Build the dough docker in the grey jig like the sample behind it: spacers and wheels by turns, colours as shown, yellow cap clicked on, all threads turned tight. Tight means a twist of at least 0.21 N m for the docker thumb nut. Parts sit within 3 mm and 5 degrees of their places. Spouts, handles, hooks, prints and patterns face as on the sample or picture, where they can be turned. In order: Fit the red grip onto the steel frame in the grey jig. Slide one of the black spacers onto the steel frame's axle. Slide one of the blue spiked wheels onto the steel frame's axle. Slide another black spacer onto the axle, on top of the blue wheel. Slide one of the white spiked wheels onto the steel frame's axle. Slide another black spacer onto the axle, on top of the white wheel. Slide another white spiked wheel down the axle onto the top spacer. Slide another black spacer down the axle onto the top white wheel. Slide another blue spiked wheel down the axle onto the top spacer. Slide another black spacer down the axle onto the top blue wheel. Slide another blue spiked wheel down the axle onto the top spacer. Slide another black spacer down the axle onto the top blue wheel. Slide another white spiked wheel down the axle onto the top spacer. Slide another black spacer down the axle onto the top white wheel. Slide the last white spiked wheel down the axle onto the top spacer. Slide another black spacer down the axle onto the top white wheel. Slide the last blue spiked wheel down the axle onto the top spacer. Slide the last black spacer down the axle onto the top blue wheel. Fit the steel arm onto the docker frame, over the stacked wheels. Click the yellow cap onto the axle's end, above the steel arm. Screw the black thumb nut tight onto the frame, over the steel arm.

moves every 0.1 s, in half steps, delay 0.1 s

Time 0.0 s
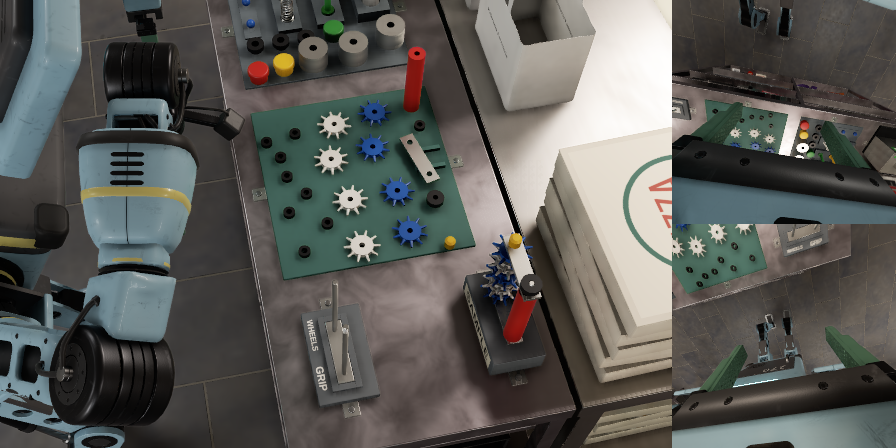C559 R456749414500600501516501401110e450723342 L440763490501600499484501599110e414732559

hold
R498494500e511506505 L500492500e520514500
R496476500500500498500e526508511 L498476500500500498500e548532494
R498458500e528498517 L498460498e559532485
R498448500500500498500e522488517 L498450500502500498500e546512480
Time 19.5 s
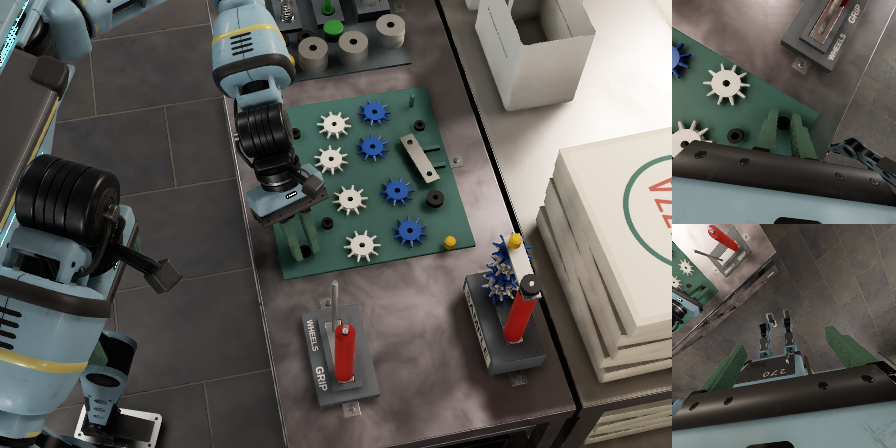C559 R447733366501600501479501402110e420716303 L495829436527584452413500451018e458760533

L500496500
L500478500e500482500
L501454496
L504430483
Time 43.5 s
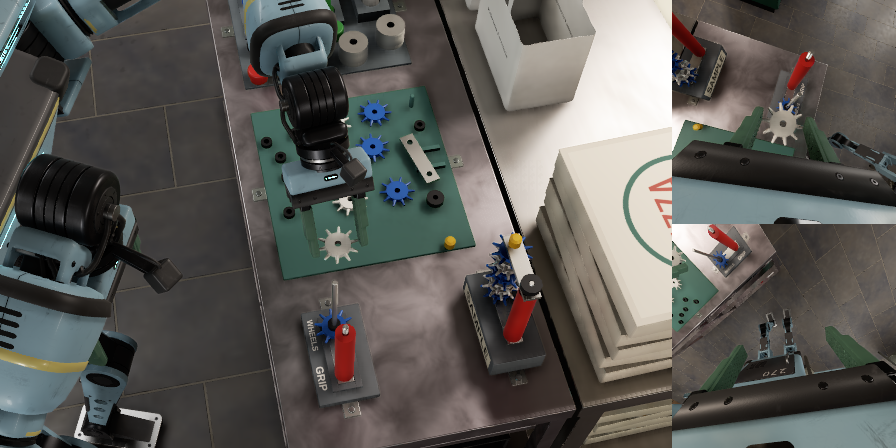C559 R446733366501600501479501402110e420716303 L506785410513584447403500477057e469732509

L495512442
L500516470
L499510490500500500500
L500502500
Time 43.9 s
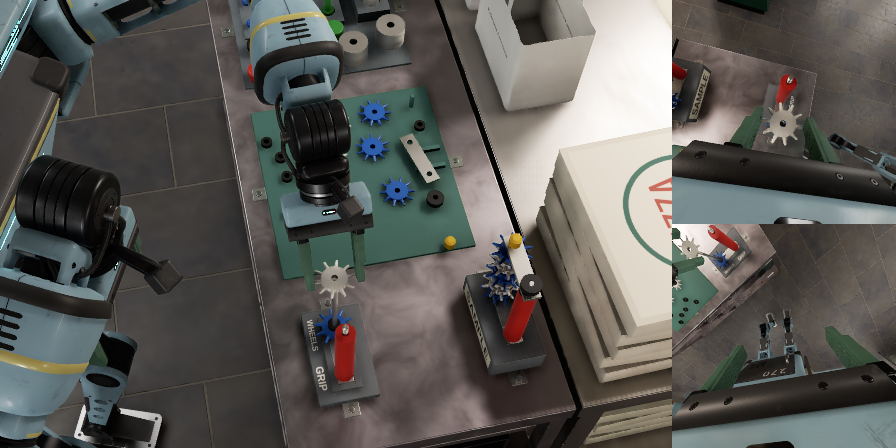C559 R447733365501600501479501402110e420716303 L506787401511584447402500480057e472733503

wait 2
L502502502
L502504502
L502504500
L500506500
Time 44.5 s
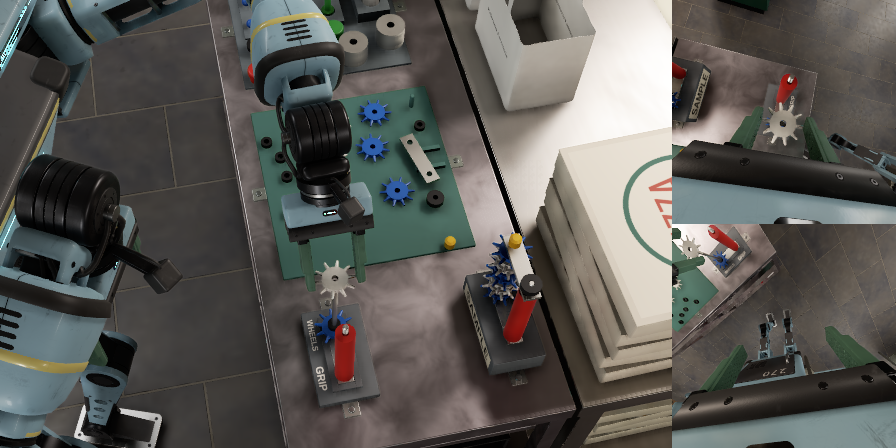C559 R447733366501600501479501402110e420716303 L506787401511584447402500480057e472733502

L500508500
L500514500
L500528500
L500548500
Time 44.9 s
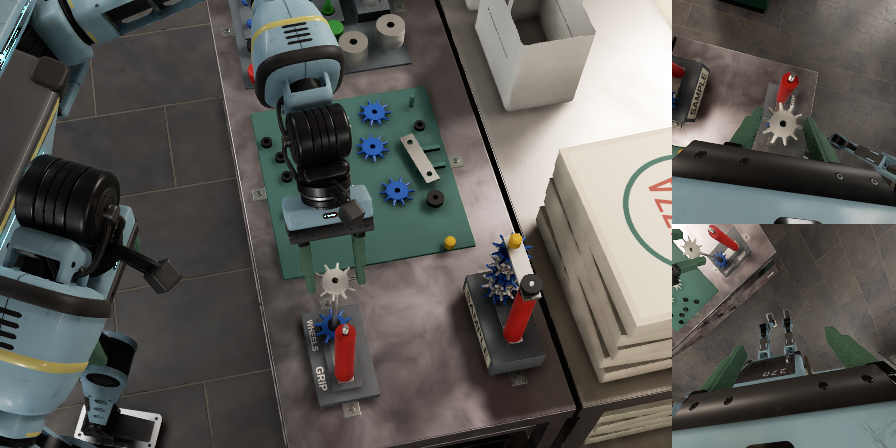C559 R447733366501600501479501402110e420716303 L506790401511584447402500480057e472735502

L500572500e507524495
L500588500e509532493
L498594500e511540491
L498592500e511542491
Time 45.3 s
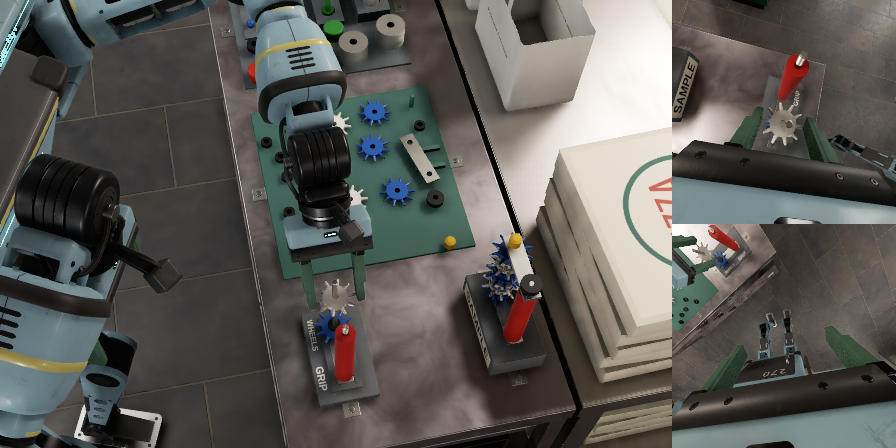C559 R447733366501600501479501402110e420716303 L506806401511584447402500480057e474742501

L500574500e507534493
L500552502e505524493
L500524502e501510496
L500510500
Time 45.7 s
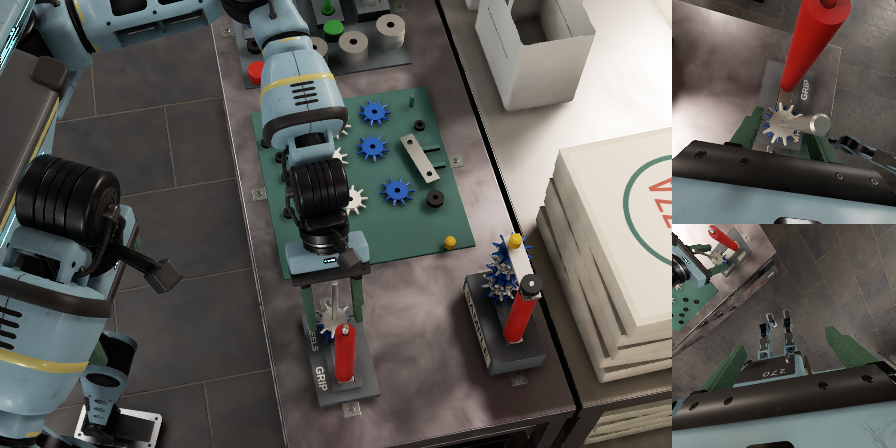C559 R447733366501600501479501402110e420716303 L506820401511584447402500480057e476747499

hold
hold
L500500500500500500511
hold
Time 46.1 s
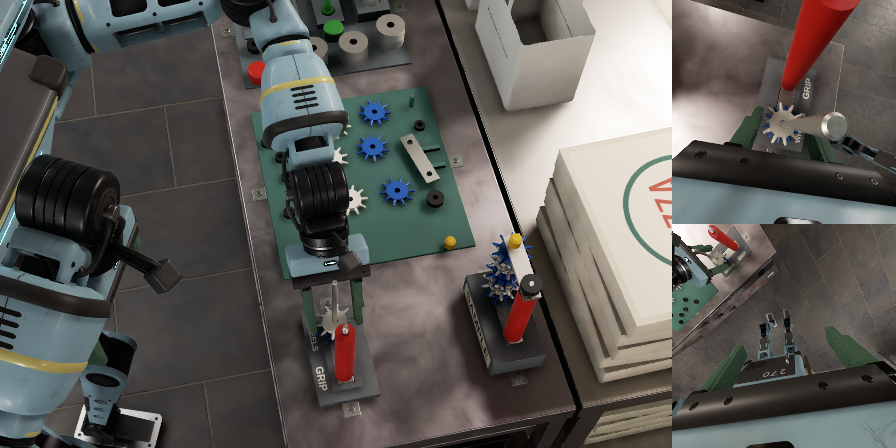C559 R447733366501600501479501402110e420716303 L506820401511584447402500480057e476747499

hold
hold
L499498504
L495492523
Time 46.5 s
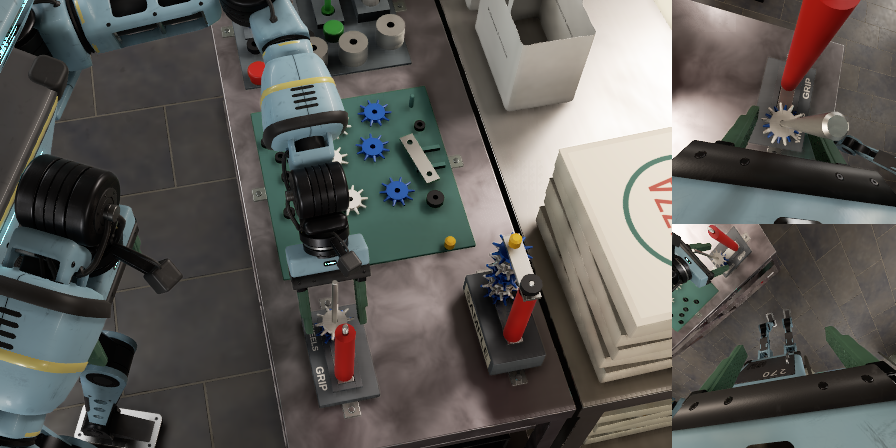C559 R447733366501600501479501402110e420716303 L506820401511584447402500480068e476747499

L491486545
L485484574500494500500
L479490595500488500500
L472498602500484500500e455488592
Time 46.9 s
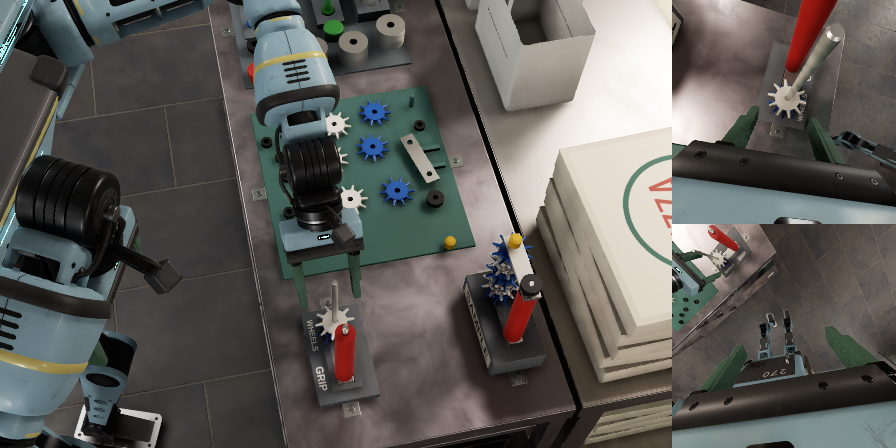C559 R447733366501600501479501402110e420716303 L503817416514584447403501476068e470745513

L466508601500482502500e449494591
L462512599500480502500e441504592
L462514599500480500500e431522595
L460516600500480500500e423536592
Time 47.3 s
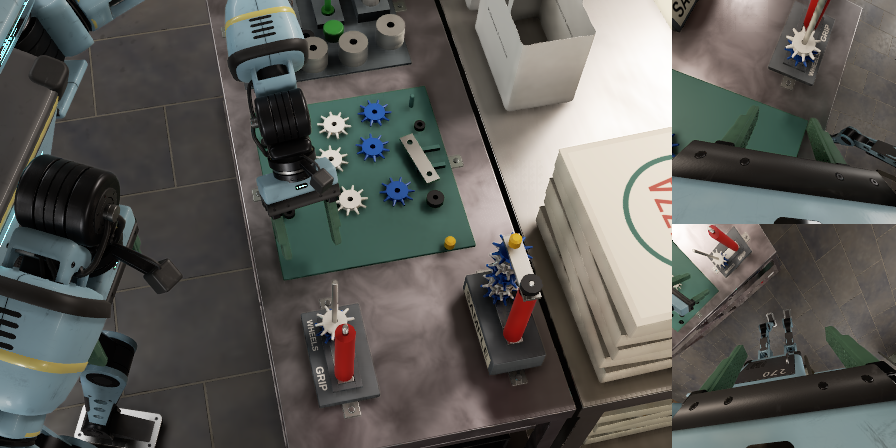C559 R447733365501600501479501402110e420716303 L496819435520584449407500464068e461745528

L463518593500480500500
L473516572502484500500
L480518549502490502500
L491512523
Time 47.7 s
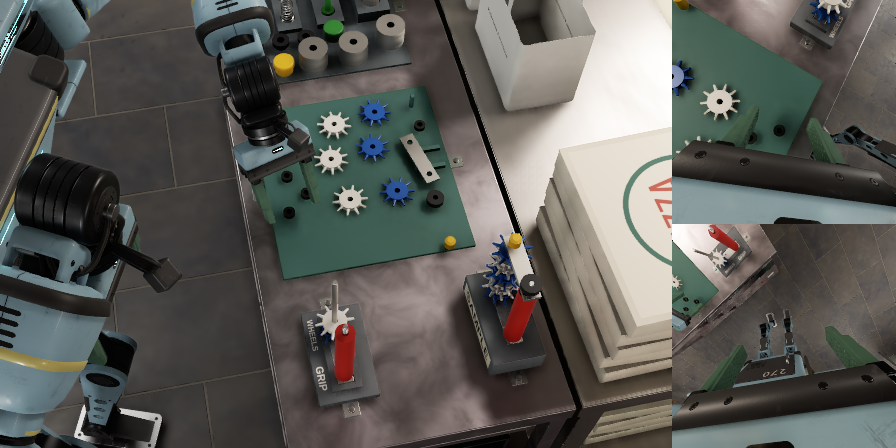C559 R446733366501600501479501402110e420716303 L489823454527584452413500451068e443752546

L499506506500498500500
hold
L500500500
L500500500500500500461
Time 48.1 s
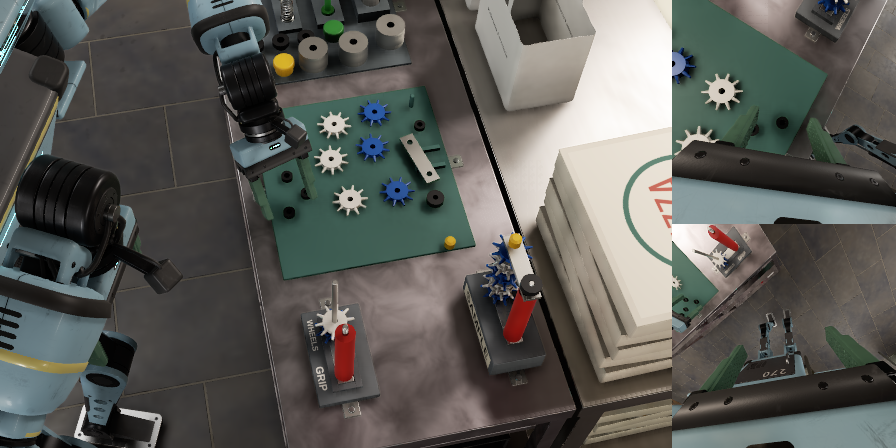C559 R447733366501600501479501402110e420716303 L489824455527584453413500451068e443753547

L500504500
L500512498
L500516498
L500518500
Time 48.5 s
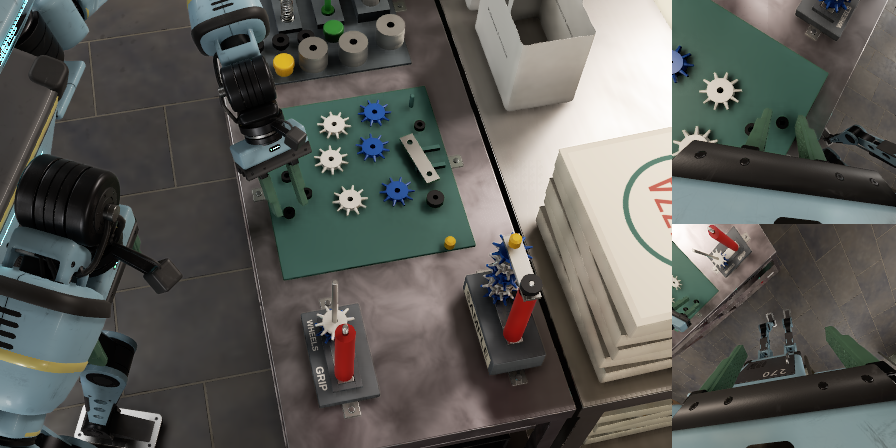C559 R447733366501600501479501402110e420716303 L489826455527584453413500451029e443753547

L500520500
L500518500e502518498
L500510500
hold
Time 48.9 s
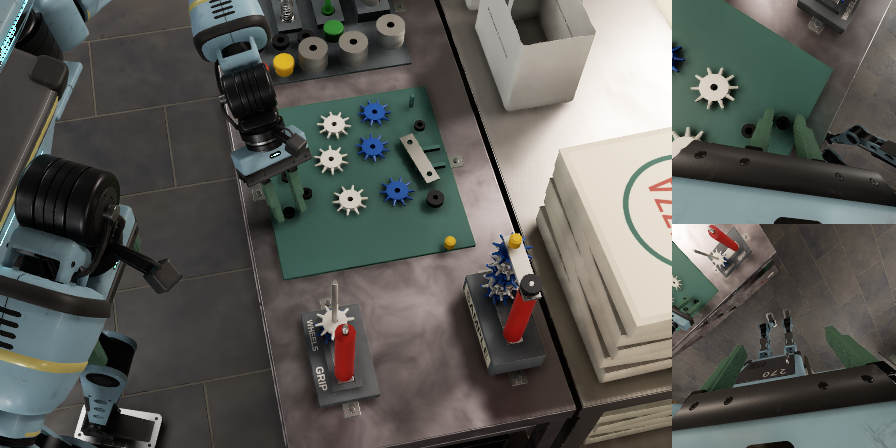C559 R447733366501600501479501402110e420716303 L489829455527584453413500451029e444756546

hold
hold
L500500500500500500471
hold
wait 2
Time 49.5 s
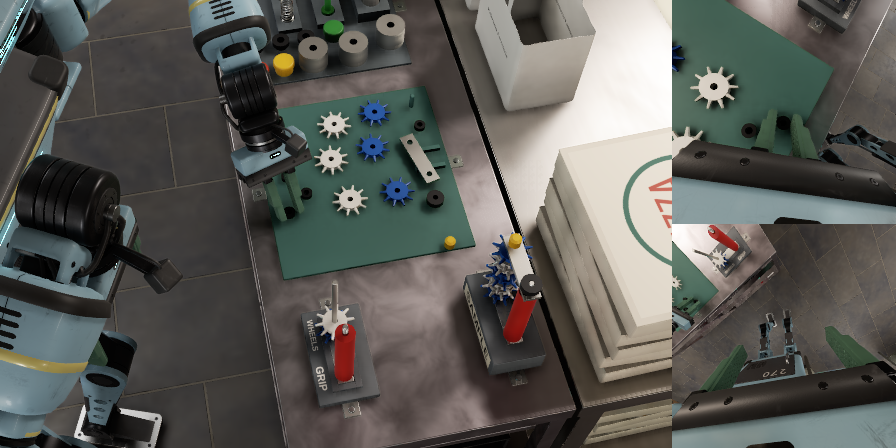C559 R447733366501600501479501402110e420716303 L489829455527584453413500451018e444756546

L500488500
L500466498
L504444485
L511428462
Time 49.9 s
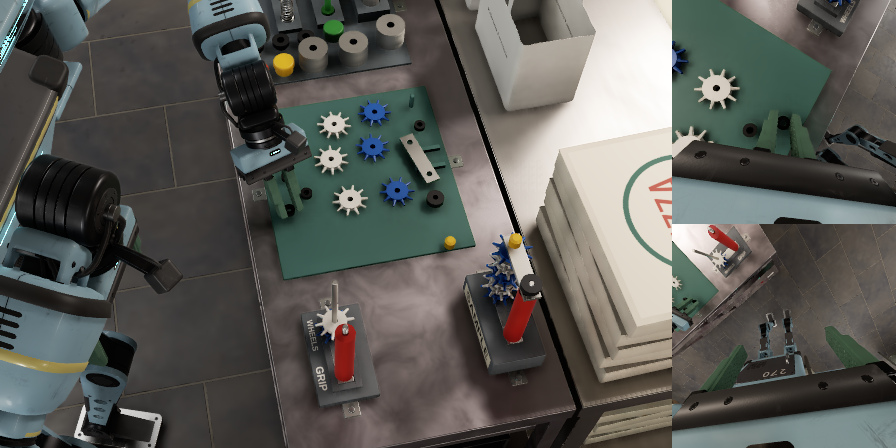C559 R447733366501600501479501402110e420716303 L489824454527584453413500450017e443754547

L517422441e542462467
L522424431e554454449
L523428427
L523430425
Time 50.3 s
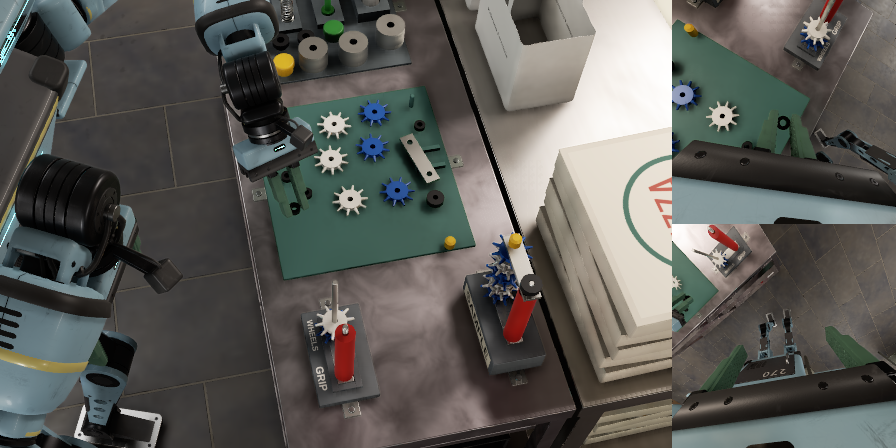C559 R447733366501600501479501402110e420716303 L492810444527584453413500451017e450748541

L523430423
L523428425
L525432422e538454431
L526438418
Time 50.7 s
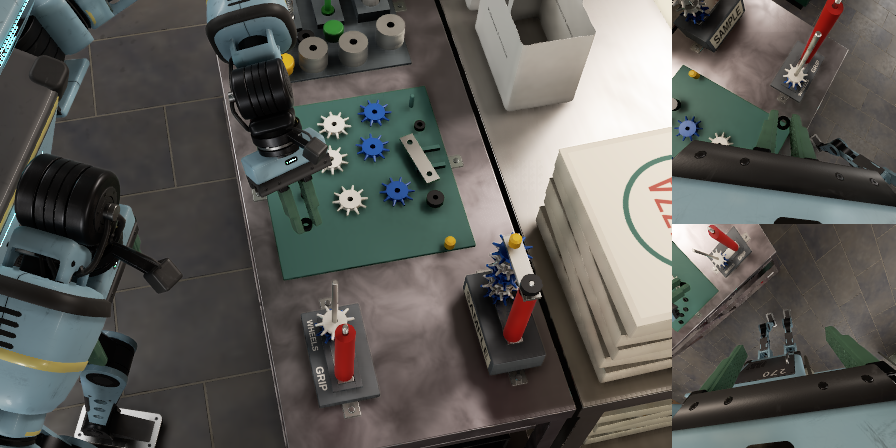C559 R447733366501600501479501402110e420716303 L497793425527584453413500451017e463737523

L532452415
L535470411
L533492423
L522512447
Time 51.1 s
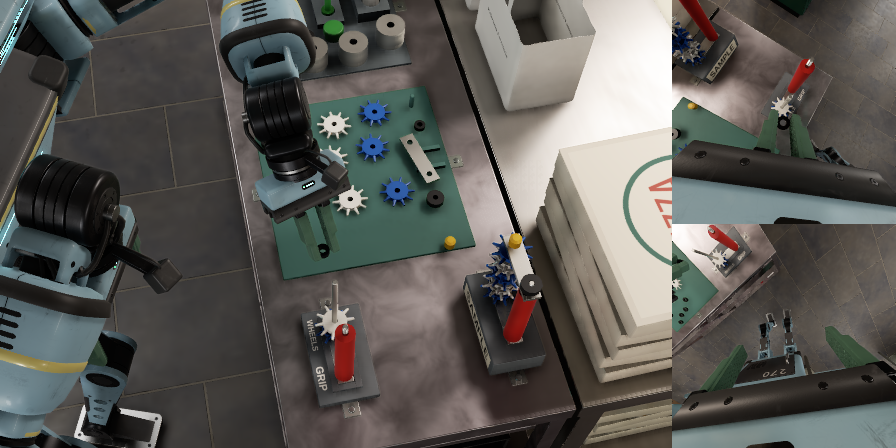C559 R447733366501600501479501402110e420716303 L504784407526584453413500451017e470732506

L513518474
L505510491
hold
hold
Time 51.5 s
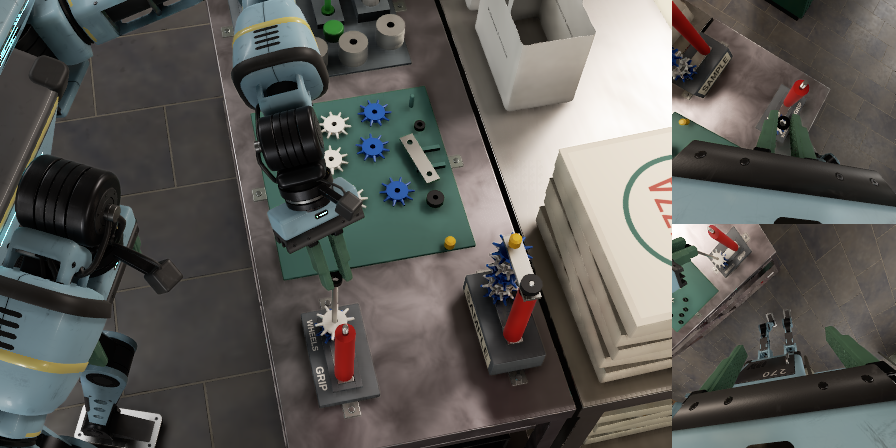C559 R447733366501600501479501402110e420716303 L506787402527584452413500451017e472734502

hold
L500502502
hold
L498504502
L498506500e500494496
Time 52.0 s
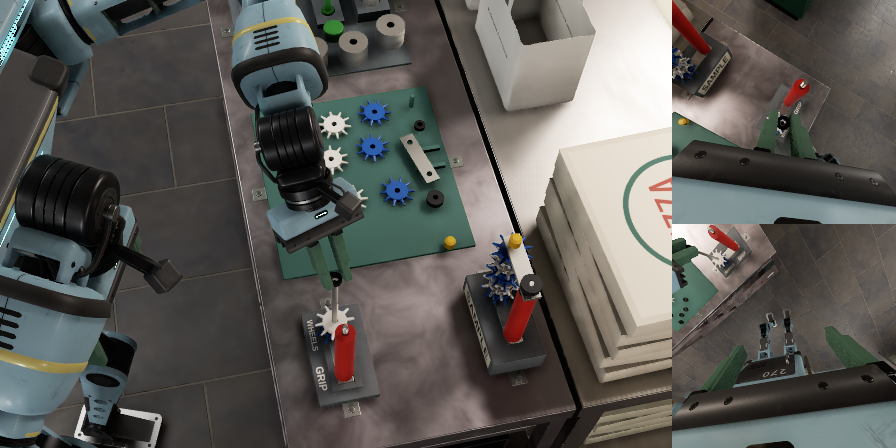C559 R447733366501600501479501402110e420716303 L506787402527584452413500451017e472734503

L500510500
L500512500
L500526500
L500546500
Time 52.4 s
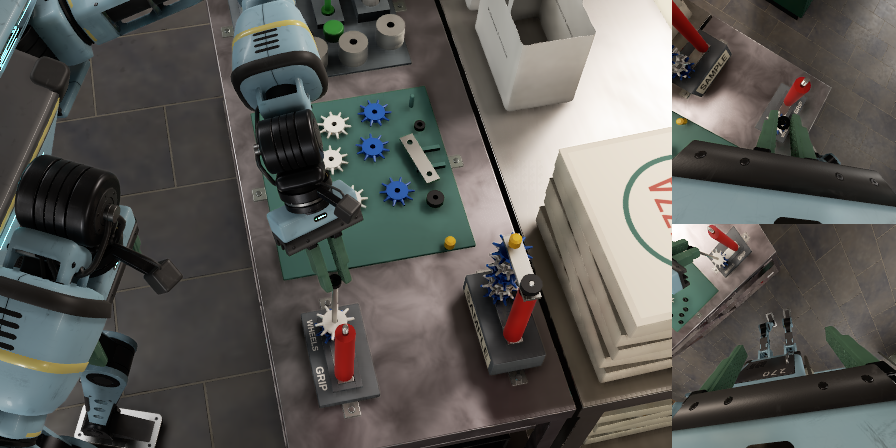C559 R447733365501600501479501402110e420716303 L506789402527584452413500451017e472734502

L500568500
L500580500
L500588500
L500586500e509538491
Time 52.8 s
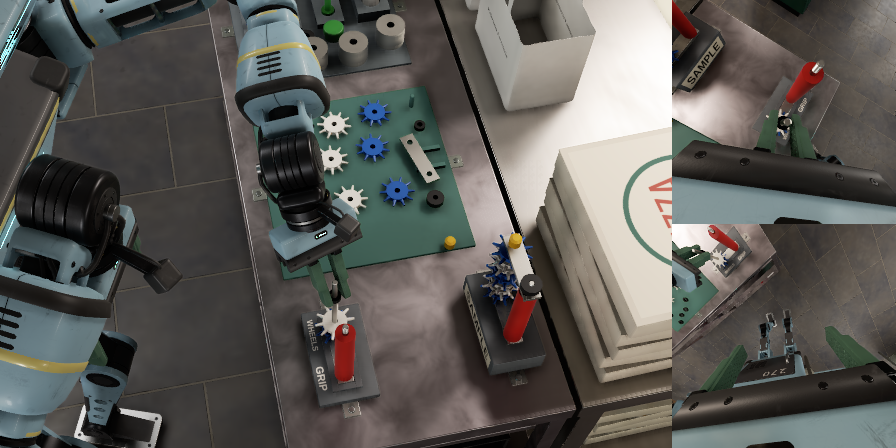C559 R447733366501600501479501402110e420716303 L506805402527584453413500451017e474743501

L500570502e507528489
L500548500
L498526500
hold
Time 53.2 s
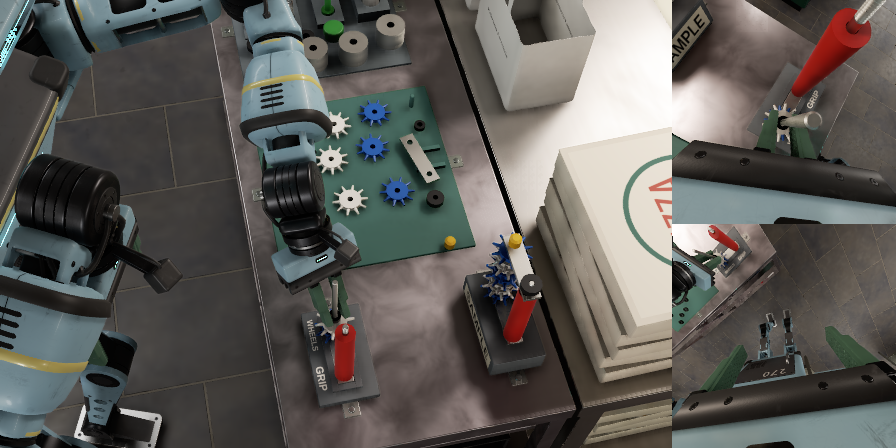C559 R447733366501600501479501402110e420716303 L506818402527584452413500451017e476748500

hold
hold
L500500502500500500540
L500500502500500500540
L500500500500500500540
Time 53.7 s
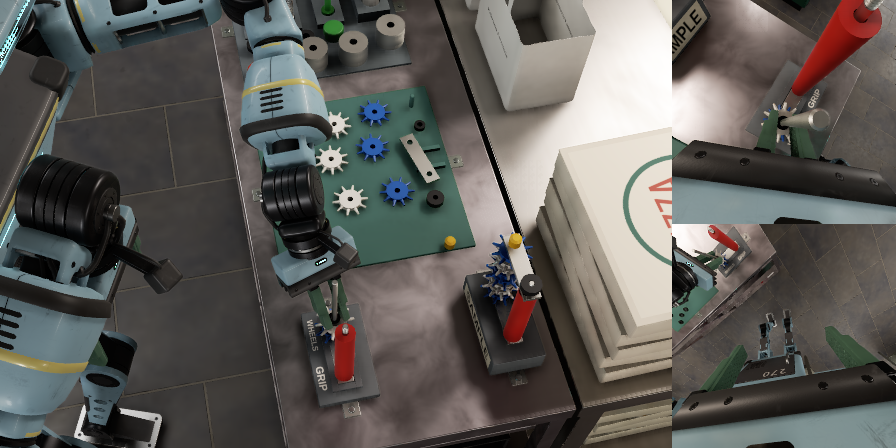C559 R447733366501600501479501402110e420716303 L506818402527584452413500451030e476748500

L500500500500500500531
hold
hold
L495496509
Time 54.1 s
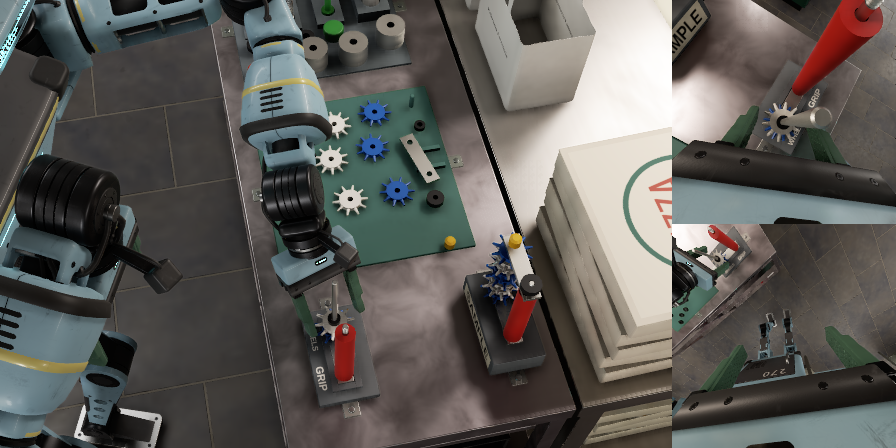C559 R447733366501600501479501402110e420716303 L506818402527584452413500451068e476748500

L485488524
L476484547500498500500
L465486573500496500500
L473494590500492500500
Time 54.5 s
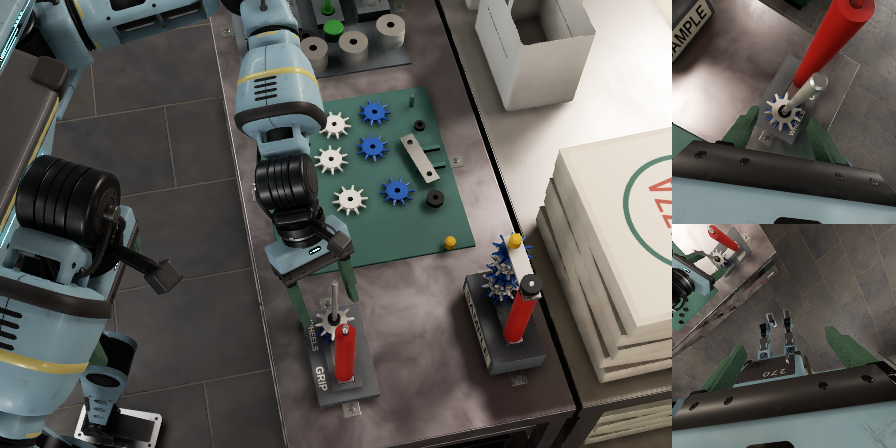C559 R447733365501600501479501402110e420716303 L502816409527584453413500450068e472746510

L496504595500488500500e460498582
L518512597500486502500
L530514595500486502500
L534518597502486500500
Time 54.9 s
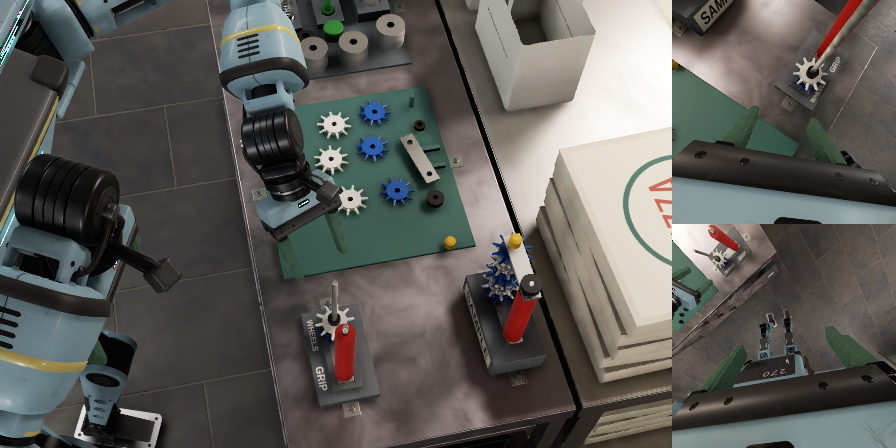C559 R447733366501600501479501402110e420716303 L502817430531584455418500442068e463748527

L534518597502486500500e456510556
L534520595500486500500e456508552
L535518590500486500500e457510548
L528520579500488500500e466512534
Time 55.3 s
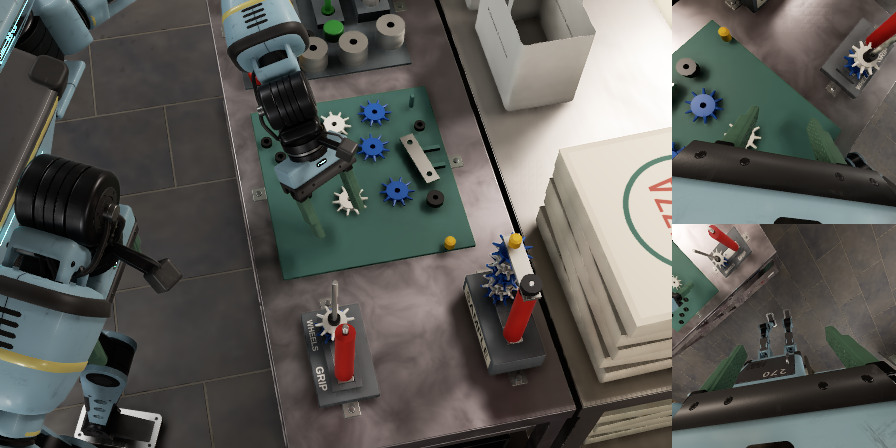C559 R447733366501600501479501402110e420716303 L509820448536584458424500435068e455749536

L523516556500490500500
L512514533
hold
L502502502
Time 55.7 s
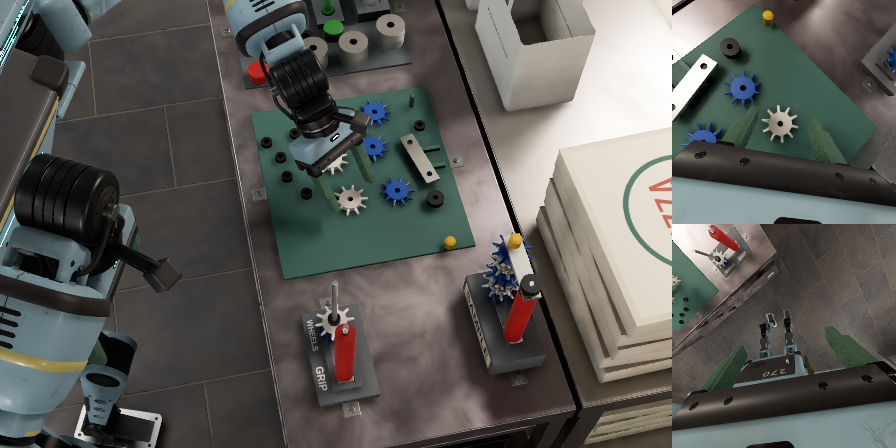C559 R447733366501600501479501402110e420716303 L514824461538584461429500430068e450751541

hold
hold
L500512498
L500524496
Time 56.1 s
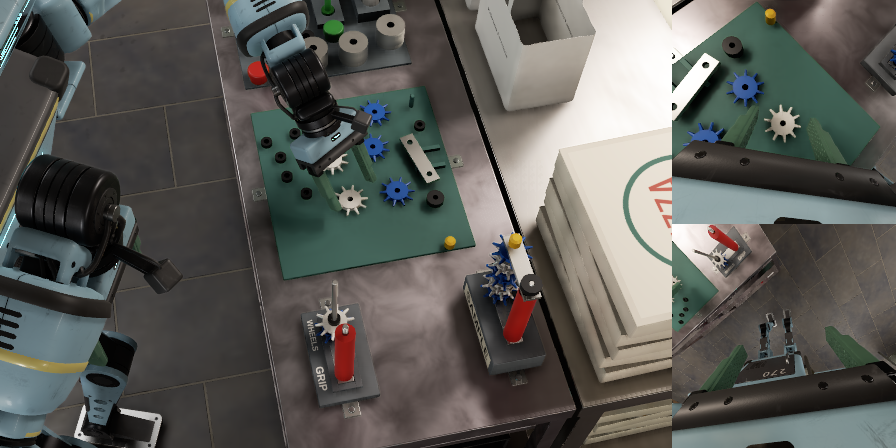C559 R447733366501600501479501402110e420716303 L514824461538584461429500430068e450752541

L500526498
L500518500
L500510500
L500504500
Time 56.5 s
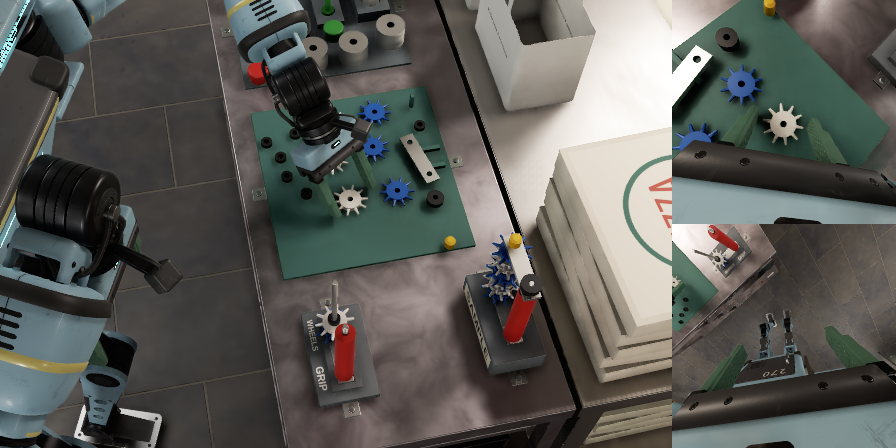C559 R447733366501600501479501402110e420716303 L514829461538584461429500430068e451753540

hold
L500500500
L500500500500500500460
L500500500500500500460
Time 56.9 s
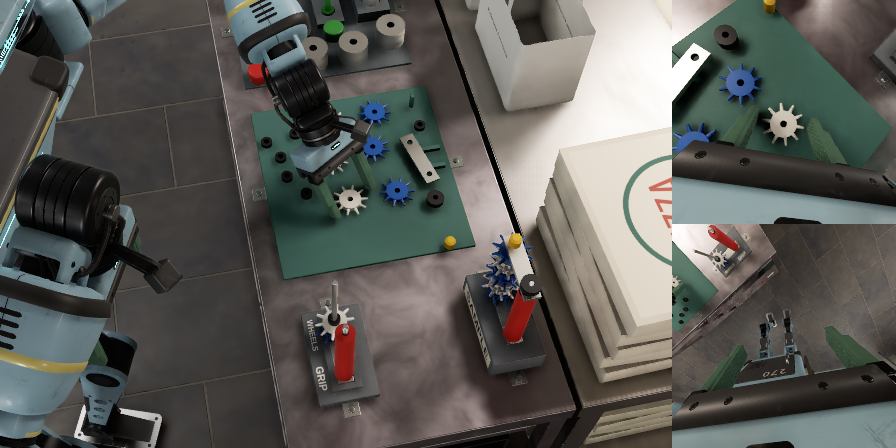C559 R447733366501600501479501402110e420716303 L514829461538584461429500430060e451754540

L500500500500500500460
L500500500500500500490
L500496500500500500490
L500476498500500500490
L499452492500502500500
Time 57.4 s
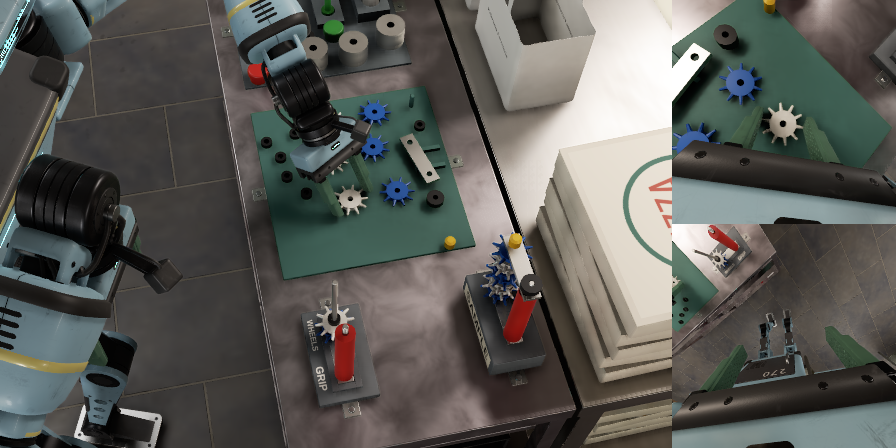C559 R447733366501600501479501402110e420716303 L514829461538584461429500430057e451753540

L492434471500506500500
L487424445500510500500e514466484
L483424426500512500500e528458466
L482428418500512500500
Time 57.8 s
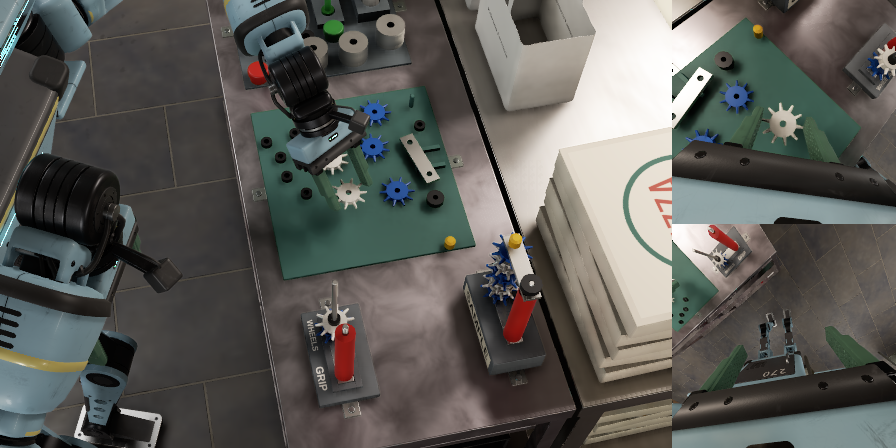C559 R447733366501600501479501402110e420716303 L512814453536584459425500434057e454746537

L482430416500512500500
L482434418500512500500
L482432418500512500500
L482432416500512500500e531456440
